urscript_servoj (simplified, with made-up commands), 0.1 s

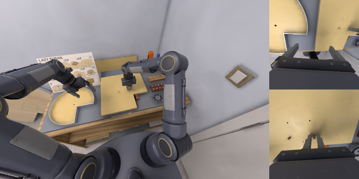R joints -8 48 12 84 -33 60 36, 529 -91 80, 0 0 -100, 0 -100 0, 19. L joints -19 21 -25 93 4 67 -6, 464 212 203, 0 -26 -97, 0 -97 26, 110. Torso joints 503. Base. Head -14 52. Camera 46 -18 690, 60 -15 -79, -24 -97 0
right: servoj([-0.1340, 0.8295, 0.2117, 1.4596, -0.5802, 1.0476, 0.6302])
right: rq_move(212)
left: servoj([-0.3367, 0.3706, -0.4427, 1.6236, 0.0752, 1.1723, -0.1052])
left: rq_move(0)
set_torso([0.503])
set_base([0.000, 0.000, 0.0000])
set_head([-0.2433, 0.9061])

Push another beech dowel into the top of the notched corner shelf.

right: servoj([-0.1336, 0.8282, 0.2124, 1.4591, -0.5790, 1.0496, 0.6292])
right: rq_move(208)
